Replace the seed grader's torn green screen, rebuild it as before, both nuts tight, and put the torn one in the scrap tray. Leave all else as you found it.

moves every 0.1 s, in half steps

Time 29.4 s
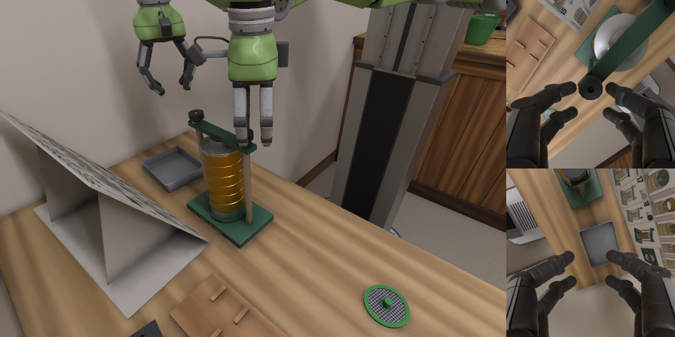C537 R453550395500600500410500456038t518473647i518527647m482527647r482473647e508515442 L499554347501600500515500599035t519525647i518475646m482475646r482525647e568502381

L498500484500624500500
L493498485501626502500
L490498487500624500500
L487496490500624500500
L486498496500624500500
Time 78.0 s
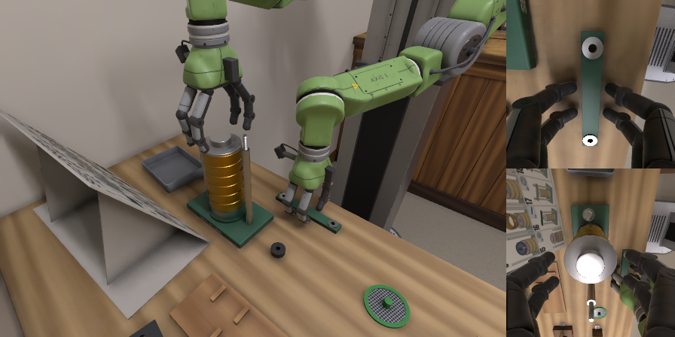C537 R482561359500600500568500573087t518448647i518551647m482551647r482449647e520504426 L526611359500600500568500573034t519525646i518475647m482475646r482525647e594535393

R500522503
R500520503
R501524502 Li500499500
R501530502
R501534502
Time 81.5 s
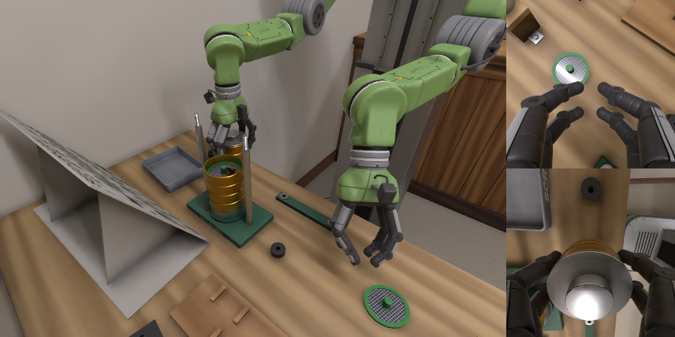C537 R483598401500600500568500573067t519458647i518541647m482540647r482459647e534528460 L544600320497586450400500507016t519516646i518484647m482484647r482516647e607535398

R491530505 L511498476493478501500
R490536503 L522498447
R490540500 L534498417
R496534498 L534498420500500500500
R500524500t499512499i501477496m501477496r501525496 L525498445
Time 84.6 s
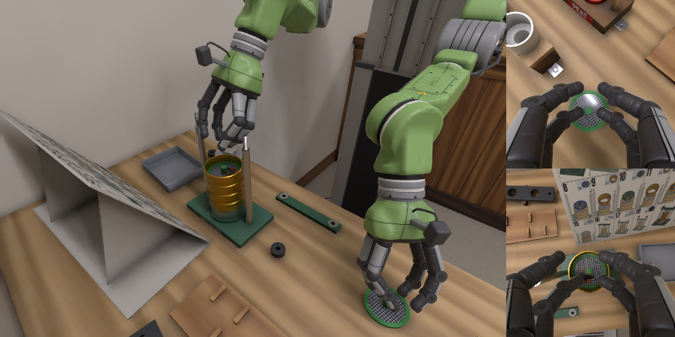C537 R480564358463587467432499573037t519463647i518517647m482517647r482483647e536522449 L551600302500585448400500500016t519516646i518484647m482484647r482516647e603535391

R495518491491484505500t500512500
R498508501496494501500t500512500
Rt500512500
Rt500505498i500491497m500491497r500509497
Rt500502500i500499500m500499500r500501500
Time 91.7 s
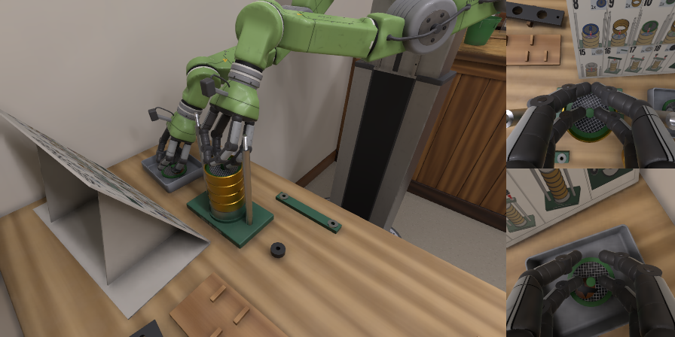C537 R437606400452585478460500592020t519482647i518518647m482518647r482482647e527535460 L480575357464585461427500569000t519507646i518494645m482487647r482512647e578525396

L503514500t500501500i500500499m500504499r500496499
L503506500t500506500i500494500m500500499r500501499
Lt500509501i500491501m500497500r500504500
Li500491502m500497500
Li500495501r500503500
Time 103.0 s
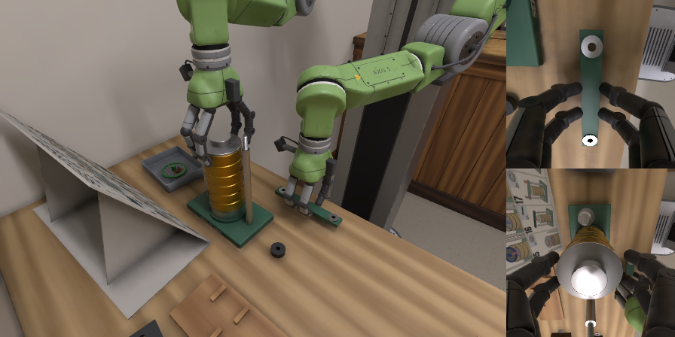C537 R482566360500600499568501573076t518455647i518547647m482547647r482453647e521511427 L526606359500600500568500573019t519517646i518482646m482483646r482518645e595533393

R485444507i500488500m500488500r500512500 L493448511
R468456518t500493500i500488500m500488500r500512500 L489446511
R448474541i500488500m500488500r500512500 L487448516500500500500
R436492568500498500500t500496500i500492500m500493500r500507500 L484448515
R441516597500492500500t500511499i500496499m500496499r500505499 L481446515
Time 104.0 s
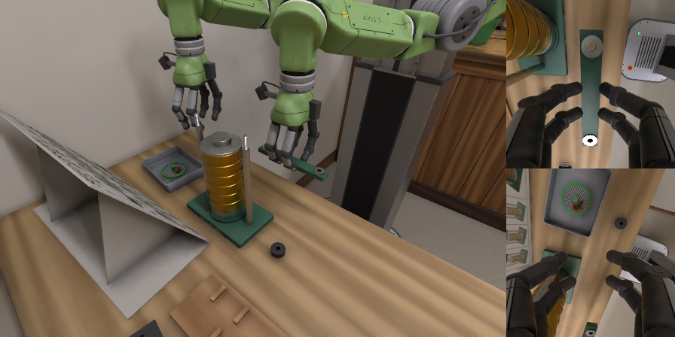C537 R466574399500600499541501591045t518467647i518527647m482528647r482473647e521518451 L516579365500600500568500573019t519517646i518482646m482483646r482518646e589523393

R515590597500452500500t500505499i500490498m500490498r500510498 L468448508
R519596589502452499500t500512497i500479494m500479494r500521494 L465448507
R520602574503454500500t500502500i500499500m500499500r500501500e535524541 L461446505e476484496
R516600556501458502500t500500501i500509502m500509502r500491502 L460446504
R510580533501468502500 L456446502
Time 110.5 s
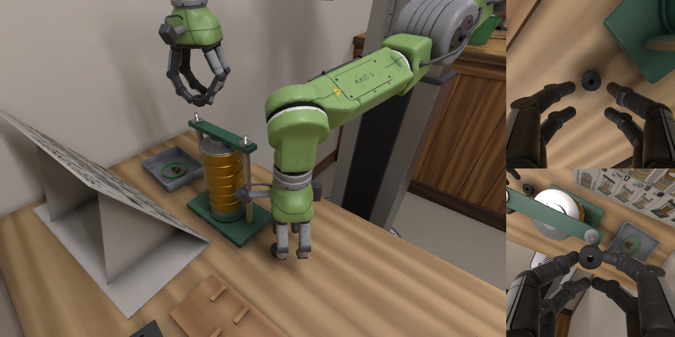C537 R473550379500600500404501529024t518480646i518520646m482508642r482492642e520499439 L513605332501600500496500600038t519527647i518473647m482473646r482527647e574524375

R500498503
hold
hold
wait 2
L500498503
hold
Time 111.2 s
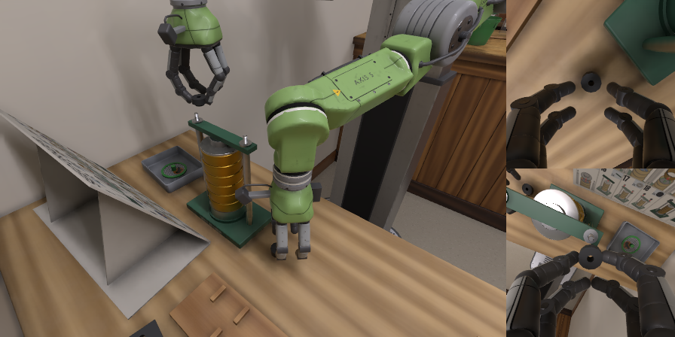C537 R473550379500600500404501529024t518480646i518520646m482508642r482492642e520499439 L512605332500600500495500600038t519527647i518473647m482473646r482527647e574524375

hold
hold
R498498494t500513496i500482494m500495498r500505498
R495500484t500513495i500480493m500494497r500506497
R494504479t500515495i500479492m500493497r500507497 L501498502
R495508484
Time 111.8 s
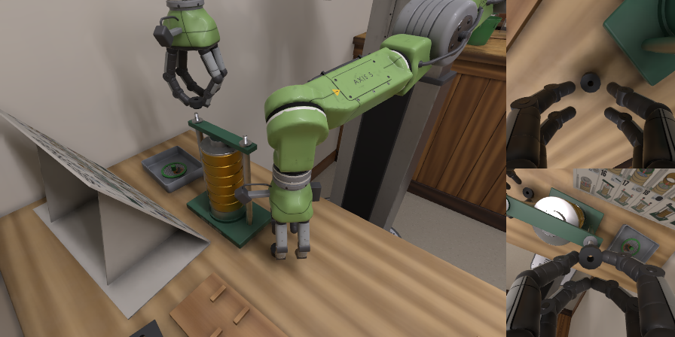C537 R472550376501600500404501529023t518480646i518520646m482506642r482494642e518498437 L512605332500600500495500600038t519527647i518473647m482473646r482527647e574524375

R497512492
R502514499
R502516503
R502516503
hold
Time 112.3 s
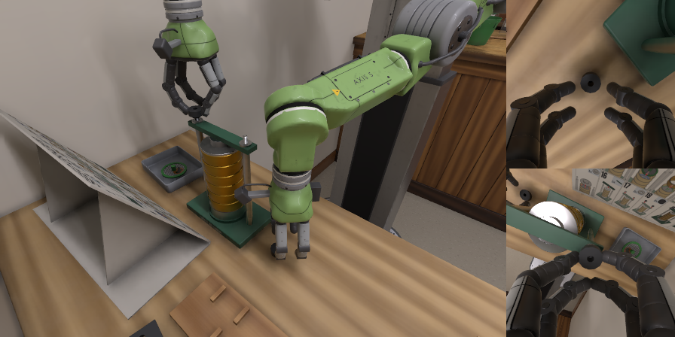C537 R471554375501600500404501529023t518481646i518520646m482506642r482494642e518500436 L512605332500600500495500600038t519527647i518473647m482473646r482527647e574524375

R501504502
hold
hold
R507500499501550502500
R515502496501600502500
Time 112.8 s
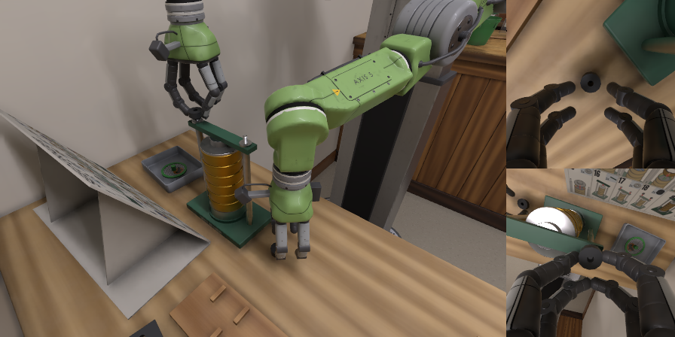C537 R472554374500600500413500550023t518480646i518520646m482506642r482494642e518501436 L512605332500600500495500600038t519527647i518473647m482473646r482527647e574524375

R514502492498622501500
R511502489498624501500
R509500485500624500500
R506500485500626500500
R500500484500624500500
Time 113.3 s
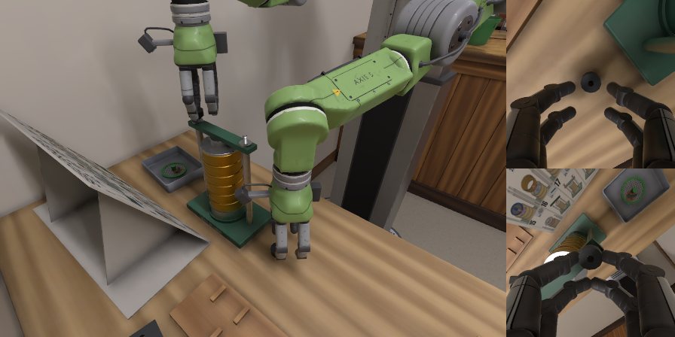C537 R474555370500600500506500600023t518480647i518520646m482506642r482494642e518507433 L512605332500600500495500600038t519527647i518473647m482473646r482527647e574524375

R496502485500624500500
R493500488499624498500
R490500490498624501500
R487502493498626501500
R485500494500626500500
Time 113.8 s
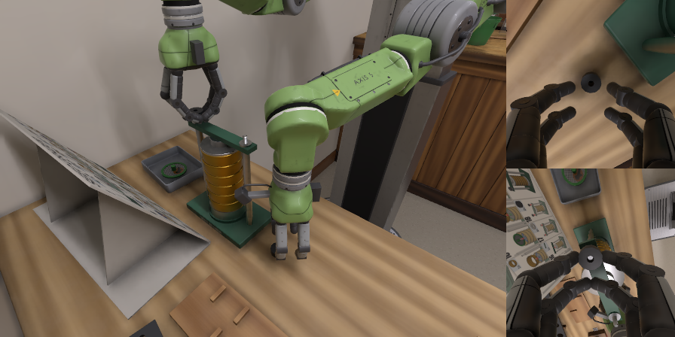C537 R471555366499600500592501539023t518480647i518520646m482506642r482494642e515511428 L512605332500600500495500600038t519527647i518473647m482473646r482527647e574524375

R483500498499624498500
R482500504497624500500
R483500508498624501500
R484500512500624500500
R487502516500624500500
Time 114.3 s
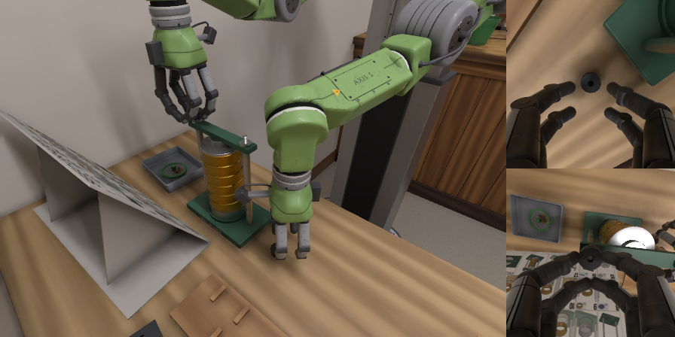C537 R467555367500600500576500435023t518481646i518520646m482506642r482494642e512514427 L512605332500600500495500600038t519527647i518473647m482473646r482527647e574524375

R489502519498624501500
R493500521498624501500
R496500521497624500500e497506510 Le496500498
R502502522499624498500
R505502522500624500500
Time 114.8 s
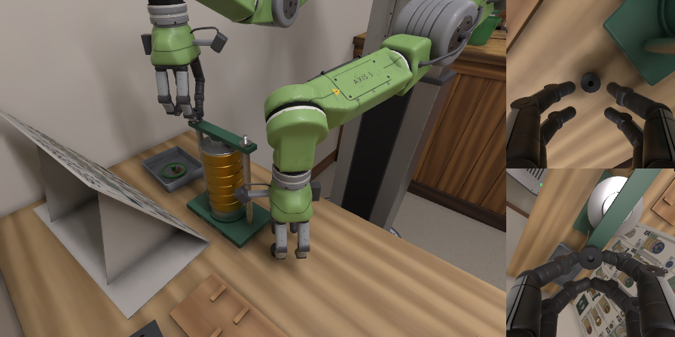C537 R465555372500600500475500403023t518481646i518520646m482506642r482494642e511517429 L512605332500600500495500600038t519527647i518473647m482473646r482527647e574524375

R509502521500624500500
R512500519500620500500t500511496i500484495m500496498r500504498
R511500514500592500500t500504499i500494499m500498500r500502500
R509502508500558500500t500499500i500501500m500501500r500499500
R505502506500528500500t500499500i500501500m500501500r500499500
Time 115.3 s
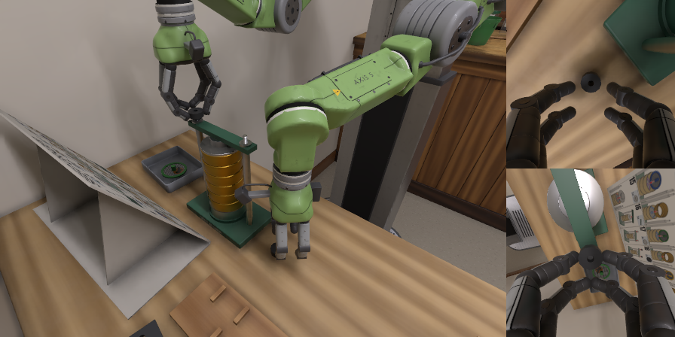C537 R468555374500600499413500451026t518479647i518522646m482507642r482493642e512521431 L512605332500600500495500600038t519527647i518473647m482473646r482527647e574524375

Rt500498500i500502500m500502500r500498500
Rt500498500i500502500m500502500r500498500
Rt500495500i500505500m500508501r500492501
Ri500504500m500512503r500488503
Rt500498500i500501500m500513503r500487503
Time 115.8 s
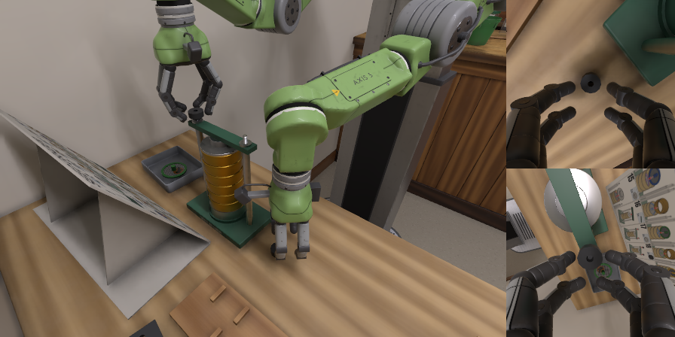C537 R467555375500600500412500452036t518474647i518526647m482517644r482483644e512521431 L512605332500600500495500600038t519527647i518473647m482473646r482527647e574524375

R504496502m500510503r500490503
R504494502
Rm500503501r500497501
hold
Rm500501500r500499500
Rr500499500
R500498500501474502500m500501500
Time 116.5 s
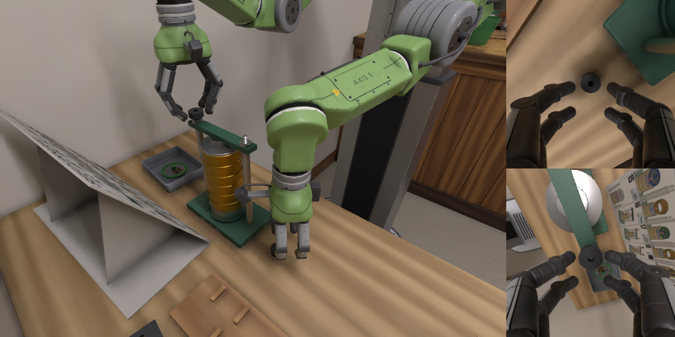C537 R468555374500600500412500452035t518474647i518526647m482525646r482475646e513520431 L512605332500600500495500600038t519527647i518473647m482473646r482527647e574524375

R493498495501426502500
R490498490500390500500
R492498486500378500500
R496498485500376500500
R500496484500376500500
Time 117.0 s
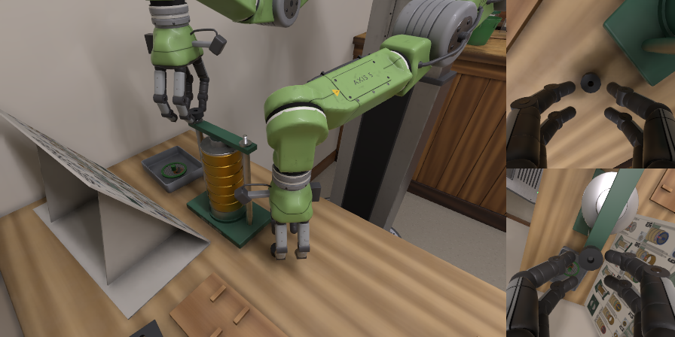C537 R466555371500600500483500402035t518474647i518526647m482525646r482475646e511516429 L512605332500600500495500600038t519527647i518473647m482473646r482527647e574524375

R503496485500376500500
R508498484500376500500
R513498487500378500500
R515498490500378500500
R518498494500376500500
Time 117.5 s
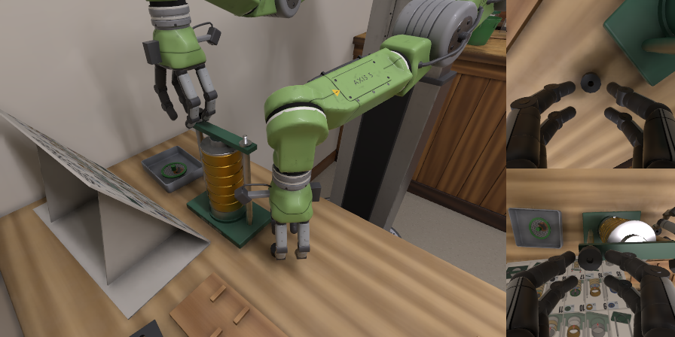C537 R467555367500600500580500440035t518474647i518526647m482525646r482475646e512512427 L512605332500600500495500600038t519527647i518473647m482473646r482527647e574524375

R519498495500376500500
R520498500500376500500
R521498504500376500500
R519498508500376500500
R517498512500376500500
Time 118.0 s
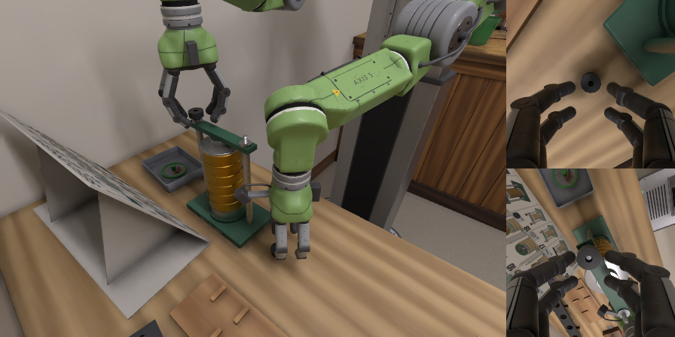C537 R472555367500600500589500546035t518474647i518526647m482525646r482475646e516508429 L512605332500600500495500600038t519527647i518473647m482473646r482527647e574524375

R515498516500376500500
R512500519500376500500
R508500519500378500500
R503498520502378499500
R500498520503376500500
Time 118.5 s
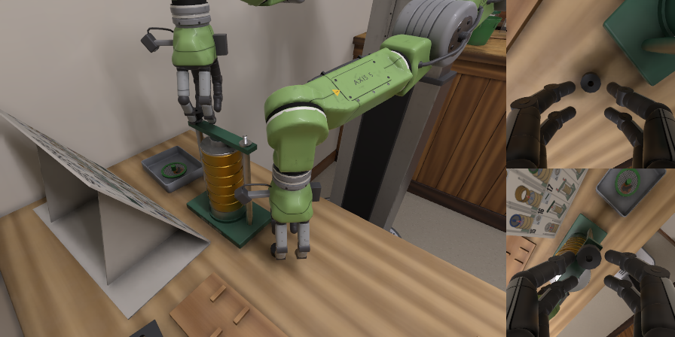C537 R474555371500600500499500600035t518474647i518526647m482525646r482475646e518505433 L512605332500600500495500600038t519527647i518473647m482473646r482527647e574524375

R496498521500376500500
R494498518500376500500e500468513 Le496500498
R488500517500376500500e495480507
R489498511500394500500t500506500i500494500m500495500r500505500e493492501
R492500509500424500500t500512500i500489500m500489500r500511500e493496498 Le498502497
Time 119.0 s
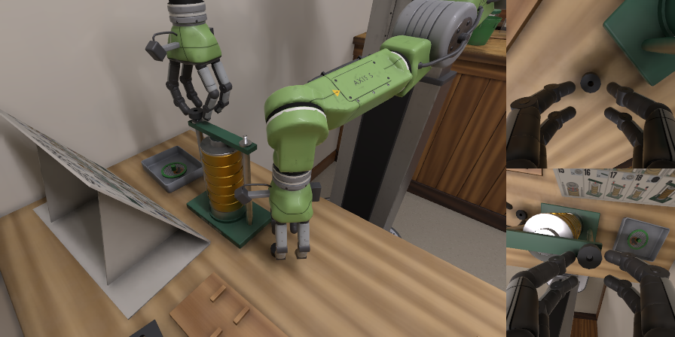C537 R472555375500600500411500547033t518476647i518524647m482524646r482476646e518501436 L512605332500600500495500600038t519527647i518473647m482473646r482527647e574525375

R495496504500458500500t500503499i500496499m500497499r500503499
R500498503500482500500t500506497i500491496m500491497r500509497
Rt500511495i500483493m500487494r500513494
Rt500513495i500481493m500484494r500516494
Rt500514495i500480493m500488496r500512496
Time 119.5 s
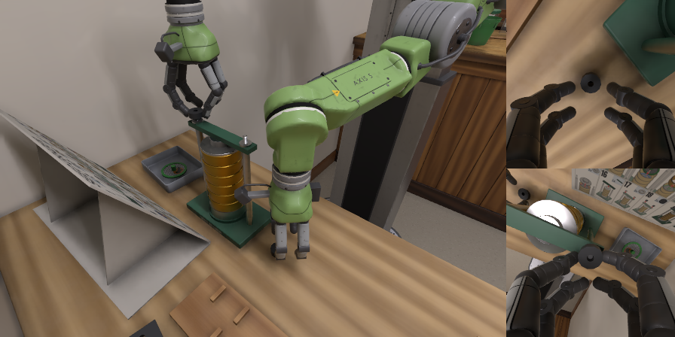C537 R471555375500600500404500529024t518480646i518520646m482507641r482493641e518500437 L512605332500600500495500600038t519527647i518473647m482473646r482527647e574525375

R506498501500528500500i500480493
R512498496500574500500t500514495
R515498490500610500500
R514498489498622501500
R512498486498624501500
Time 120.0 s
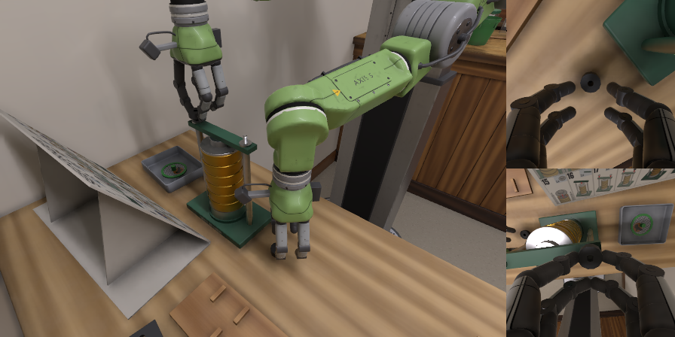C537 R474555373500600500443500582023t518480646i518520646m482506642r482494642e519503435 L512605332500600500495500600038t519527647i518473647m482473646r482527647e574525375

R508498484500624500500
R502498483500624500500
R498498484498624501500
R493498485498626501500
R490498487500624500500
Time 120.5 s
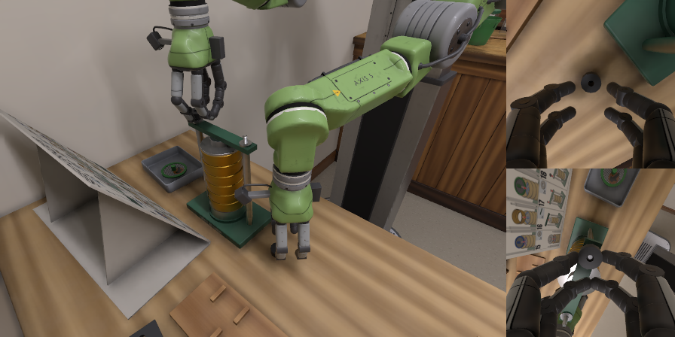C537 R474555368500600500548500588023t518480646i518520646m482506642r482494642e517508431 L512605332500600500495500600038t519527647i518473647m482473646r482527647e574525375

R487498490500624500500
R485498494498624501500
R483498498498624501500
R482498504500624500500
R483498508500624500500
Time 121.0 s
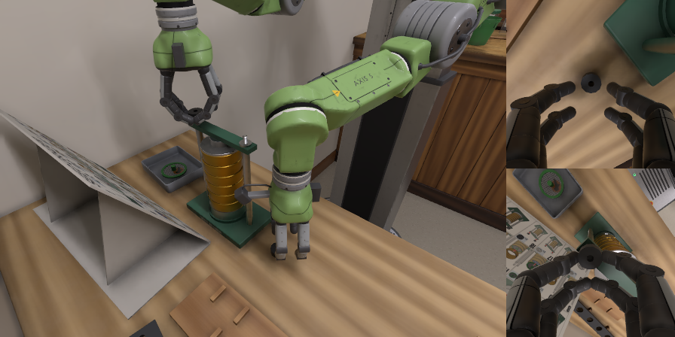C537 R469555366500600500600500496023t518480646i518520646m482506642r482494642e513511427 L512605332500600500495500600038t519527647i518473647m482473646r482527647e574525376

R483498511500624500500
R487498516498626501500
R489498519500626500500
R493498521500624500500
R497498522500624500500
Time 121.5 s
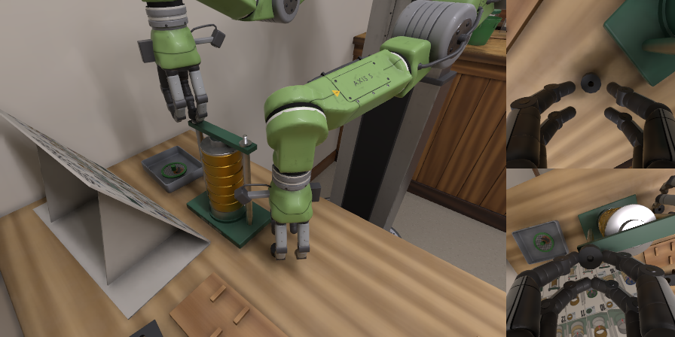C537 R465555369500600500540500408023t518481646i518520646m482506642r482494642e511515428 L512605332500600500495500600038t519527647i518473647m482473646r482527647e574525376

R502498522500624500500
R506498521500624500500
R510498520500624500500
R513498520500624500500
R514498514500606500500t500507498i500489497m500497499r500503499
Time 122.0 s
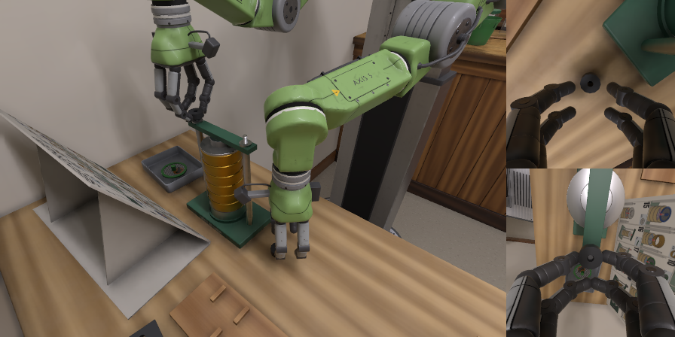C537 R466555374500600500435500424023t518481646i518520646m482506642r482494642e512520430 L512605332500600500495500600038t519527647i518473647m482473646r482527647e574525376

R512498509500574500500t500499500i500499500m500499500r500501500
R509498505500542500500t500499500i500501500m500501500r500499500
Rt500499500i500502500m500502500r500498500
Rt500498500i500501500m500502500r500498500
Rt500497500i500502500m500503500r500497500
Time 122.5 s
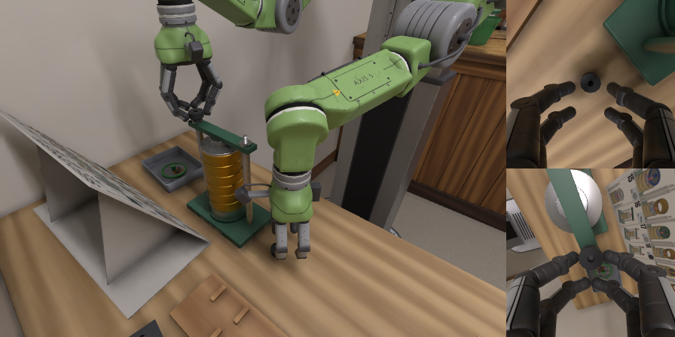C537 R468555374500600500412500452028t518478647i518523647m482508642r482492642e513521431 L512605332500600500495500600038t519527647i518473647m482473646r482527647e574525375

Rt500496500i500504500m500511502r500489502
Rt501498500m500513503r500487503
Ri500501500m500512503r500488503
R501496502500492500500m500508502r500492502
R496498498500452500500
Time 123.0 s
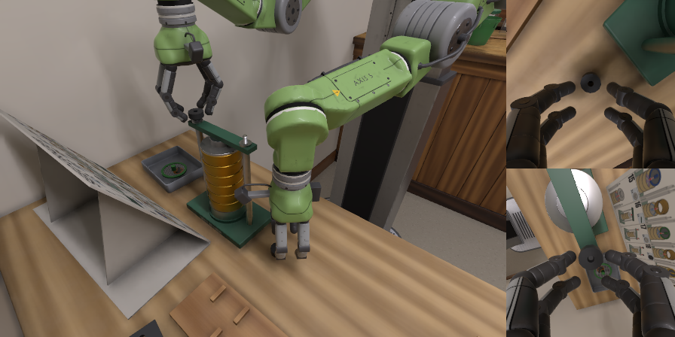C537 R468555374500600500413500450035t518475647i518526647m482523645r482478646e513521431 L512605332500600500495500600038t519527647i518473647m482473646r482527647e574525375

R491498492500406500500m500503501r500497501
R490498487500380500500
R494496487500376500500
R499498486500376500500
R500498484500376500500
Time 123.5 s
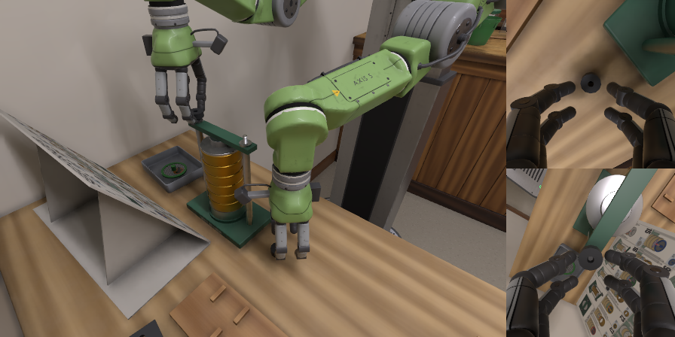C537 R465555371500600500493500400034t519475647i518525647m482525646r482475646e511516429 L512605332500600500495500600038t519527647i518473647m482473646r482527647e574525375

R506498485500376500500
R509496485500378500500
R514498489500376500500
R515498490500376500500
R519498495500376500500
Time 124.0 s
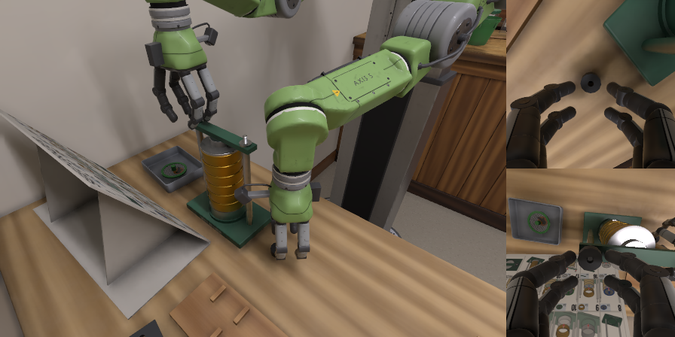C537 R468555367500600500587500450034t519475647i518525647m482525646r482475646e512512427 L512605332500600500495500600038t519527647i518473647m482473646r482527647e574525375

R519498498500376500500
R520498502500376500500
R521498507500378500500
R519498511500378500500
R518498514500376500500
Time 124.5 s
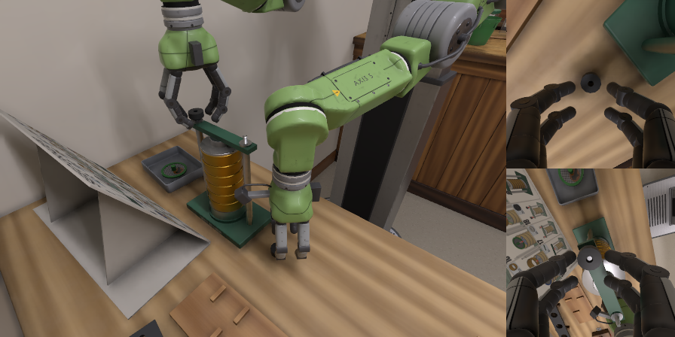C537 R472555367500600500583500555034t519475647i518525647m482525646r482475646e516509429 L512605332500600500495500600038t519527647i518473647m482473646r482527647e574525375

R514498517500376500500
R509498518500376500500
R505498519502376499500
R503498520502376499500
R499500521500376500500
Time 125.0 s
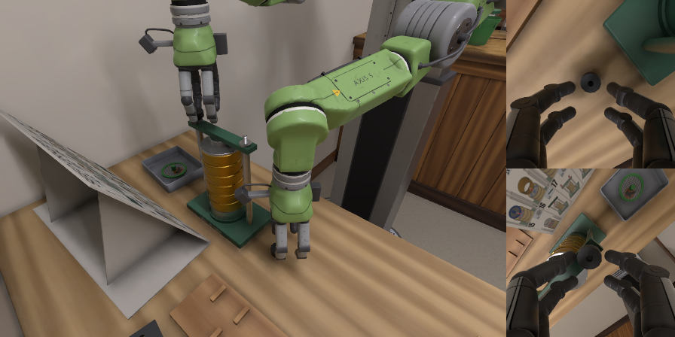C537 R474555371500600500487500599034t519475647i518525647m482525646r482475646e518505434 L512605332500600500495500600038t519527647i518473647m482473646r482527647e574525375

R495500519500376500500
R491498517500376500500e497462510 Le496500498
R487498516500382500500t500503500i500497500m500498500r500502500e494466505 Le496502498
R490498510500410500500t500508500i500491500m500492500r500508500e493486501
R494500505500442500500t500503500i500497499m500497500r500503500e493506498
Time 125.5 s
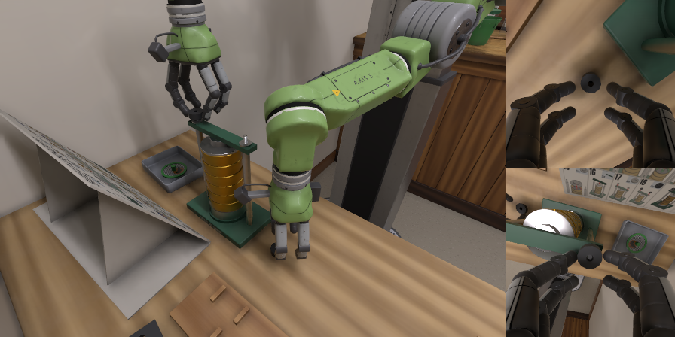C537 R472555375500600500409500541028t519478647i518522647m482523646r482477647e518500436 L512605332500600500495500600038t519527647i518473647m482473646r482527647e574525375

R497496502500472500500t500504498i500493497m500493498r500507498e495508497 Le496496498
R500498503500490500500t500509496i500486494m500488495r500512495
Rt500514495i500480493m500482493r500518493
Rm500487495r500513495
R504496502500508500500t500514495i500480493m500492497r500508497
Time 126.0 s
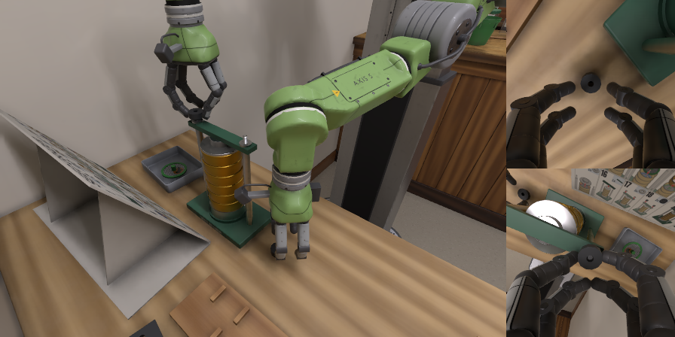C537 R471555375500600500404500529024t519480646i518520646m482507641r482494641e518501436 L512605332500600500495500600038t519527647i518473647m482473646r482527647e574525375

R509496498500550500500m500496499r500504499
R513496494498594501500
R515496490500618503500
R513496487500624500500
R509496485500626500500
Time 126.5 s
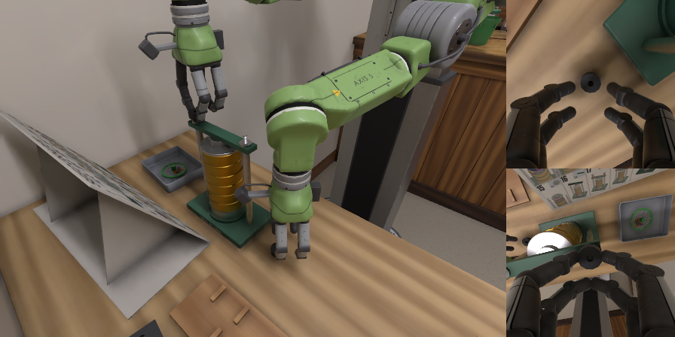C537 R474555373500600500452500588024t519480646i518520646m482506641r482494642e519505435 L512605332500600500495500600038t519527647i518473647m482473646r482527647e574525375

R505496483498624501500
R500496484498624501500
R498496484498624501500
R492498486498626501500
R489496489498624501500
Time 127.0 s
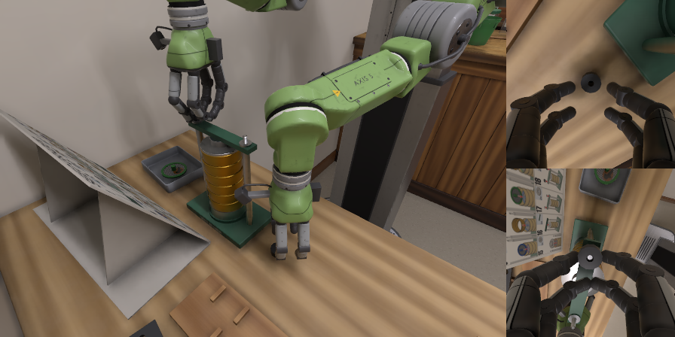C537 R473555368500600500558500582024t518480646i518519646m482506642r482494642e517509430 L512605332500600500495500600038t519527647i518473647m482473646r482527647e574525376

R487496493500624500500
R483496495500624500500
R482496499500624500500
R482496504500624503500
R483496508500624503500
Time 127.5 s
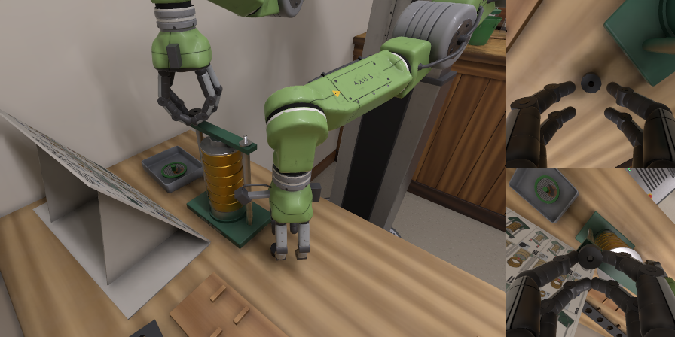C537 R469555366500600500599500485024t518480646i518520646m482506642r482494642e513512427 L512605332500600500495500600038t519527647i518473647m482473646r482527647e574525376

R484496512500624500500
R488498517500626500500
R490498520500624500500
R495496522500624500500
R497496522500624500500
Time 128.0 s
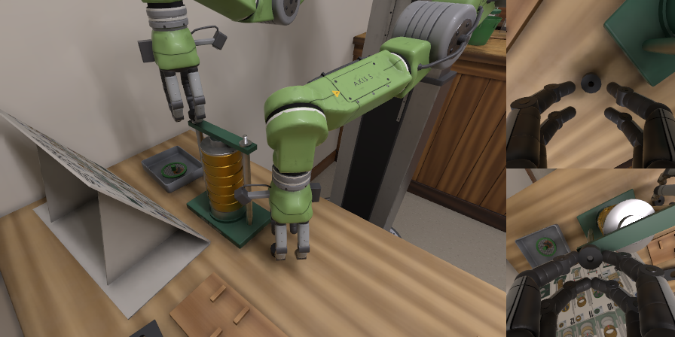C537 R465555369500600500530500405024t518480646i518520646m482506642r482494642e511516428 L512605332500600500495500600038t519527647i518473647m482473646r482527647e574525376

R503498523500624500500
R507498522500624500500
R510498520500624500500
R514498517500618500500t500510497i500485495m500497499r500503499
R513496513500590500500t500504499i500495499m500499500r500501500
